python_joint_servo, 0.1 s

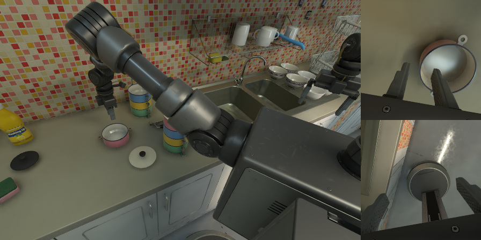R joints 152 -6 -134 99 -27 53 -158, 456 -7 322, 0 0 -100, 0 -100 0, 110. L joints 10 122 -69 91 -33 31 59, 161 772 107, 0 0 -100, -43 -90 0, 36. Torso joints 724. Base. Camera -256 186 678, 67 34 -66, 51 -86 7
right.servo_j([2.644, -0.112, -2.346, 1.730, -0.467, 0.925, -2.761])
right.gripper.move(0.110)
left.servo_j([0.175, 2.130, -1.196, 1.594, -0.569, 0.532, 1.032])
left.gripper.move(0.036)
torso.move(0.724)
base.move(0.000, 0.000, 0.000)

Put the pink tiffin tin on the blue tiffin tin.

right.servo_j([2.643, -0.113, -2.347, 1.730, -0.467, 0.924, -2.762])
left.servo_j([0.148, 2.119, -1.235, 1.601, -0.497, 0.518, 0.954])
